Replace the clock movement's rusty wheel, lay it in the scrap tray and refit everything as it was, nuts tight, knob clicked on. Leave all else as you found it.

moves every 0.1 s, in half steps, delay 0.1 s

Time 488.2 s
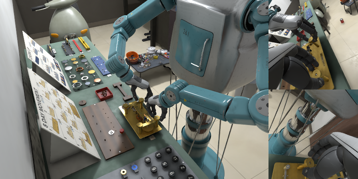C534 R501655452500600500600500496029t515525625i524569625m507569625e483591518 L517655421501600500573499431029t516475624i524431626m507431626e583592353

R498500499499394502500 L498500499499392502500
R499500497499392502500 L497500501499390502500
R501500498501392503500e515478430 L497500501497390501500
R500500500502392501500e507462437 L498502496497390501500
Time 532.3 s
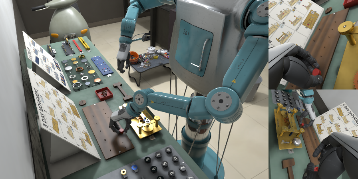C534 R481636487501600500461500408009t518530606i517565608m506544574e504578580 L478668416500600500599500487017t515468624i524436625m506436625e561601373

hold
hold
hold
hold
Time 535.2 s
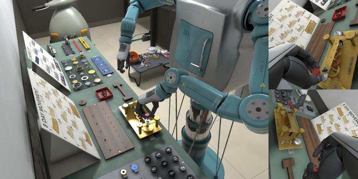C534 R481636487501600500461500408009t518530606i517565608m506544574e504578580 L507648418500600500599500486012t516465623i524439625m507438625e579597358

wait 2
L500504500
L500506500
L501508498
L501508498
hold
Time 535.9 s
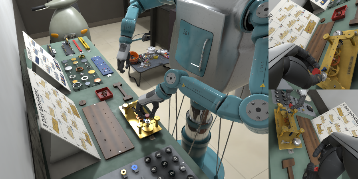C534 R481636487501600500461500408009t518530606i517565608m506544574e504578580 L507649417500600500599500486012t516465623i524439625m507438625e579597358

hold
hold
L500504500
L500506500
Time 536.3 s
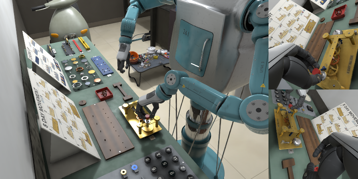C534 R481636487501600500461500408009t518530606i517565608m506544574e504578580 L507650417500600500599500486012t516465623i524439625m507438625e579597358

L500502500
L500494500
L500498500
L500506500
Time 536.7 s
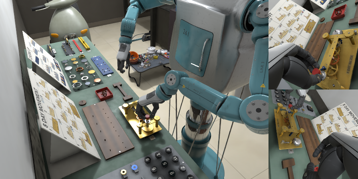C534 R481636487501600500461500408009t518530606i517565608m506544574e504578580 L507650417500600500599500486012t516465623i524439625m507438625e579597358

hold
hold
hold
Lt500494499i499503499m500503499
Lt500501500i500501500m500501500
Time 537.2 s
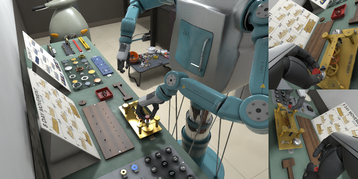C534 R481636487501600500461500408009t518530606i517565608m506544574e504578580 L507651417500600500599500486012t516465623i524439625m507438625e580598359

Li500499500m500499500
Lt500501500i500498500m500498500
Lt500501500i500497500m500497500
Lt500502500i500497500m500497500
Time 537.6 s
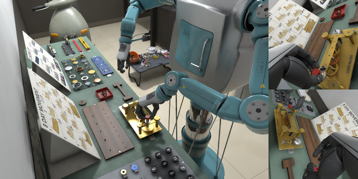C534 R481636487501600500461500408009t518530606i517565608m506544574e504578580 L507651417500600500599500486016t515468624i524437625m507436625e580598359

Lt500503500i500497500m500497500
Lt500504500
Lt500504500i500498500
hold
L500492500t500502500m500499500
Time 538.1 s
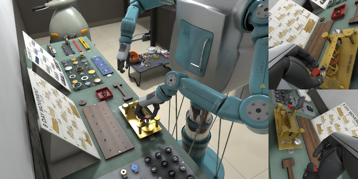C534 R481636487501600500461500408009t518530606i517565608m506544574e504578580 L507651417500600500599500486024t515472624i524433625m507433625e580598359

L500480500
L493474500
L481480504
L473490503
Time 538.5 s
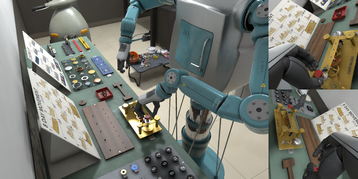C534 R481636487501600500461500408009t518530606i517565608m506544574e504578580 L507648417500600500599500486026t515473624i524433625m507432625e579597358

L473500503e478496507
L482508502e484498506
L492512502t500501500
L497514501
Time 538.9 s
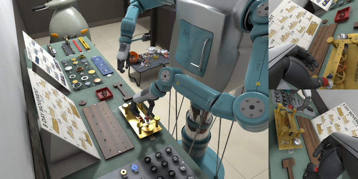C534 R481636487500600500461500408009t518530606i517565608m506544574e504578580 L502647418501600500599500486026t515473624i524433625m507432625e574596360

R500500500 L500516500
L503522499t500500501
L504528498
L502530497
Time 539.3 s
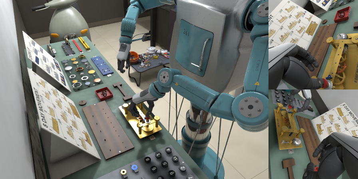C534 R482636487500600500461500408009t518530606i517565608m506544574e504578580 L501648419500600500599500486028t515475624i524433625m507432625e574596360

hold
hold
L505518496t501498501
L505506496t502498501
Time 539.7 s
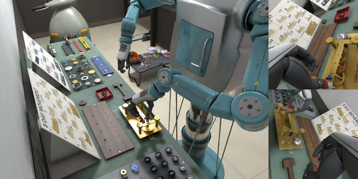C534 R482636487500600500461500408009t518530606i517565608m506544574e504578580 L501648419501600500599499486028t514476624i524433625m507432625e574596360

L508496496
L514488497
L524488497
L531496497t499500499
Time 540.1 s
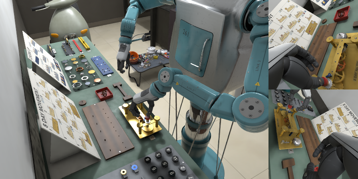C534 R481636487501600500461500408009t518530606i517565608m506544574e504578580 L502647418501600500599499486026t516474625i524433625m507432625e575596359

L524508497
L511518498t499501499
L503524499
L500524500
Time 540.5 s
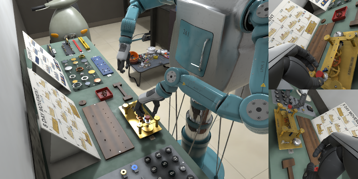C534 R481636487500600500461500408009t518530606i517565608m506544574e504578580 L507648418500600500599500486026t515474624i524433625m507432625e579597358

L500514500
hold
hold
L500500500500498500500t500498500i500501500m500502500
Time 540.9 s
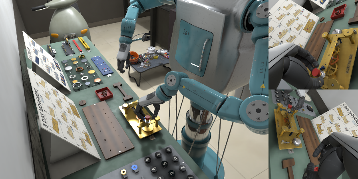C534 R481636487501600500461500408009t518530606i517565608m506544574e504578580 L507651417500600500599500486027t515475624i524433625m507432625e580598359

Lt500492500i500507500m500508500
Lt500499500i500499500m499500500
Lt501493498i500503499m500502499
L500502500500502500500t501488497i499505499m500505498
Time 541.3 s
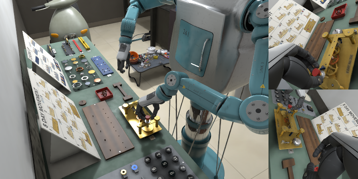C534 R481636487501600500461500408009t518530606i517565608m506544574e504578580 L507651417500600500599500487021t515471624i524435625m506435625e580598359

Lt502482495i499509498m500509497
Lt501486496
L498500499i499506498m499507498
L498498499t501487496m499508498
L498496499i499506498
Lt501486495i499507498
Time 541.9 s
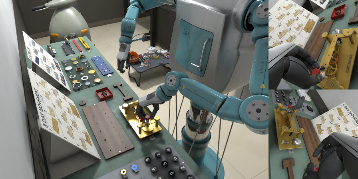C534 R481636487501600500461500408009t518530606i517565608m506544574e504578580 L507651418500600500599500486012t516465623i523439624m506438625e580598359

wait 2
Lt500492498i499503499m500504498
Lt500500501i500499500m500501500
Lt500501500m500499500
Lt500501500i500498500m500498500
Lt500501499i500498500m500497500
Lt500502499i500497500m500497500
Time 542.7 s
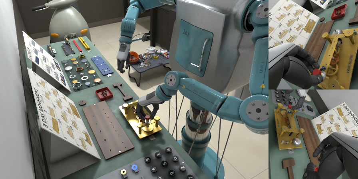C534 R481636487500600500461500408009t518530606i517565608m506544574e504578580 L507651417500600500599500486016t516468624i524437625m506437625e580598359

Lt499506500i500495500m500495500
Lt499507500
L502500501t499505501i500497501
Lt500503501i500498501
